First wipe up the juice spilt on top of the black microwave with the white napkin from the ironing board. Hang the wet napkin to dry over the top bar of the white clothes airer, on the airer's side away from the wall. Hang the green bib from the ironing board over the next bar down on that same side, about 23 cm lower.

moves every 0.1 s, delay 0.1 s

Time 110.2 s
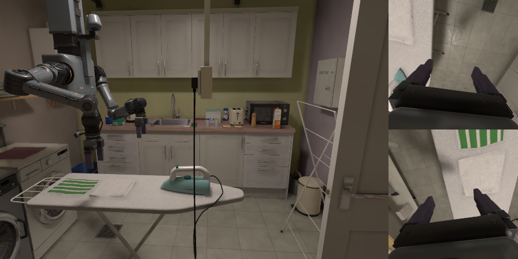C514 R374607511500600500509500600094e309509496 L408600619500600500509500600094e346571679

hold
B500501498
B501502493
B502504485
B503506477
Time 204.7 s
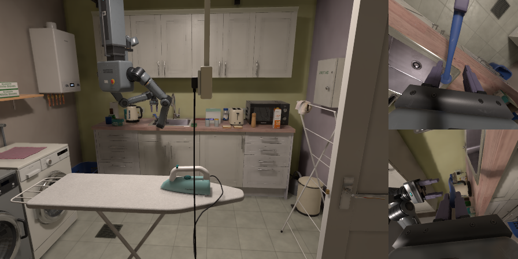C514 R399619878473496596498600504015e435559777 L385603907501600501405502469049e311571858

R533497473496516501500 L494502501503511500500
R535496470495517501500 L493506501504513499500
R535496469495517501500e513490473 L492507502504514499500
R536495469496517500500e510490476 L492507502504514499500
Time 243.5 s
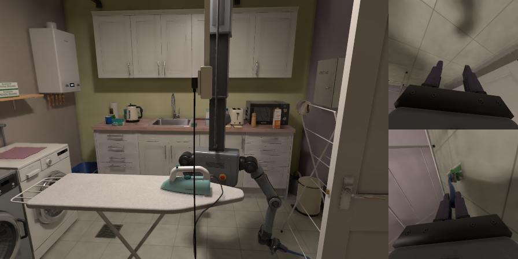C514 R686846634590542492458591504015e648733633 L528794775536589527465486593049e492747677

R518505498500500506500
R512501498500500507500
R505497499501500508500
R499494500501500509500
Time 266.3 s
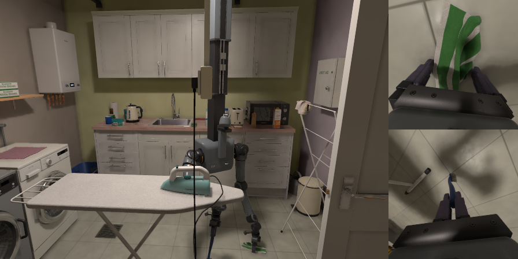C514 R532804626485596477550527582014e483711610 L631877676500600500543500590094e604747719

hold
hold
hold
L500500500500500500495
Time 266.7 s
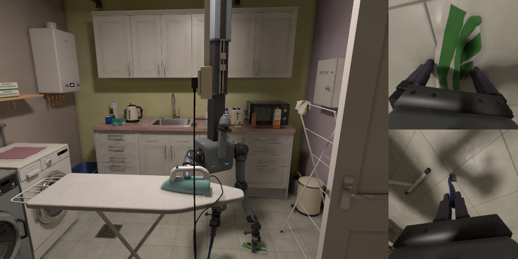C514 R532804626485596477550527582014e483711610 L631877676500600500543500590094e605747719

hold
hold
hold
L499500500500500500495
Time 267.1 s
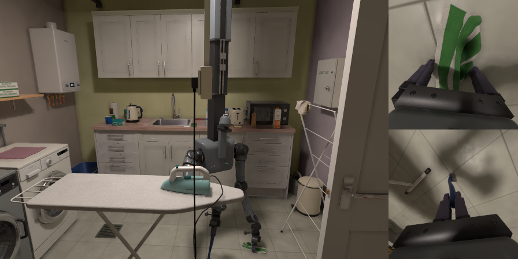C514 R532804626485596477550527582014e483711610 L632877676500600500543500590089e605747719

hold
L500500500500500500495
hold
L500500500500500500495
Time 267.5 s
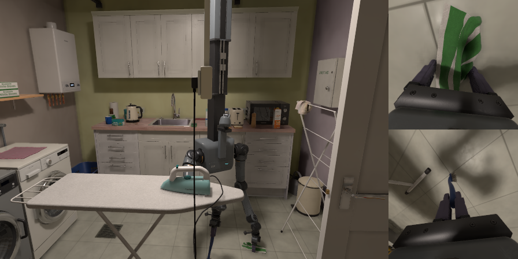C514 R532804626485596477550527582014e483711610 L631877676500600500543500590079e604747719

hold
L500500500500500500495
L500501500
L500502500500500500495
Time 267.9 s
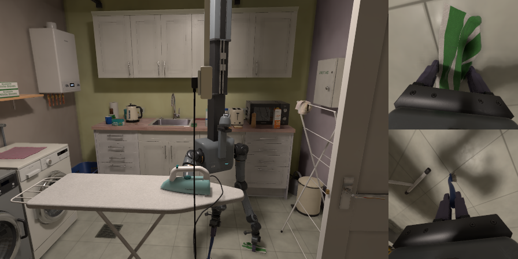C514 R532804626485596477550527582014e483711610 L631877676500600500543500590069e604747719

L500503500
L500503499500500500495
L500502499
L499502500500500500495
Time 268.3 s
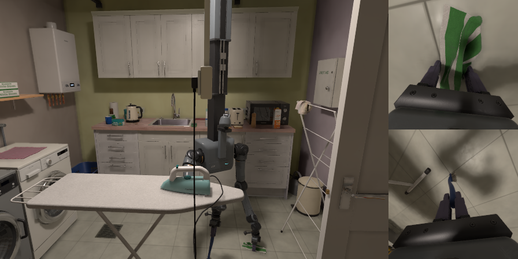C514 R532804626485596477550527582014e483711610 L631877676500600500543500590059e605747718

L500501500
L499501501500500500495
hold
L499501501500500500495
